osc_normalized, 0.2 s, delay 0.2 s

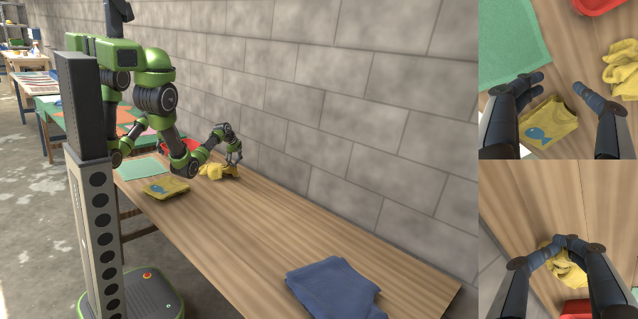R 633 -24 134, 8 1 -100, -98 16 -8, 0, tips 0 -4 141, 12 0 142, -12 8 145. L 394 308 149, 17 1 -99, 86 -50 15, 45, tips 0 31 146, 12 -30 147, -12 -30 147. Base. Camera -395 -1241 850, 61 69 -39, 77 -63 7

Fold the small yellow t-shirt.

[-0.016, -0.101, 0.152, 0.011, -0.057, -0.107, 1.00, 0.000, 0.000, 0.000, 0.000, 0.000, 0.000, 0.000, 0.000, 0.000, 0.000, 0.000, 0.000, 0.000, 0.000, 0.000, 0.30, 0.000, 0.000, 0.000, 0.000, 0.000, 0.000, 0.000, 0.000, 0.000, 0.000, 0.000, 0.000]
